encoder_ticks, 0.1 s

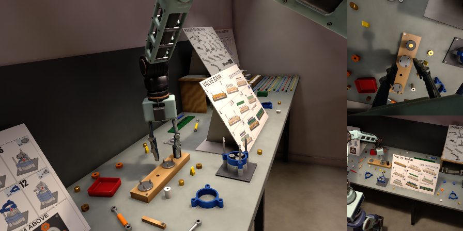R joints -17 50 -36 93 36 49 28, 566 -68 70, 0 0 -100, -87 -50 0, 54. Torso joints 391. Base. Camera 181 474 411, 50 -80 -31, -86 -49 -12
1850,2614,1644,3103,2453,2608,2363,54,391,0,0,2048

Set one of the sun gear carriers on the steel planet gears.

1851,2618,1646,3101,2455,2606,2363,54,391,0,0,2048
